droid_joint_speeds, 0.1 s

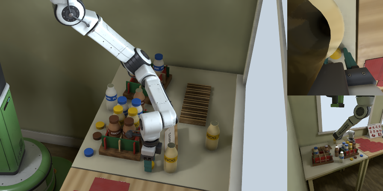R joints -17 43 93 87 -43 -86 -61, 637 -286 818, 0 0 -100, -21 -98 0, 52. Torso joints 563. Base. Camera 627 -1355 2029, -1 78 -63, 100 1 0

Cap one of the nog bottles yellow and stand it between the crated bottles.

[0.01, -0.01, 0.00, 0.00, 0.01, 0.00, 0.00, 0.87, 0.000, 0.000, 0.000, 0.00]
